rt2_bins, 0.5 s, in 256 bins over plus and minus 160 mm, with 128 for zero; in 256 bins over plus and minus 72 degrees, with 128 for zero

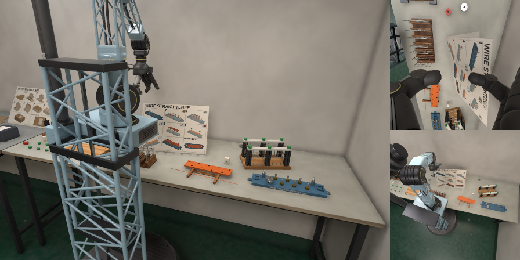R 426 139 353, 1 -1 -100, 99 11 0, 48, tips 0 -37 158, 30 122 159, 0 35 160, -30 122 159. Base. Camera -694 -687 653, 85 38 -36, 41 -91 2

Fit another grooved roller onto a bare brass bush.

0 123 226 128 128 128 127 174 128 128 128 128 128 128 128 128 128 128 128 128 128 128 128
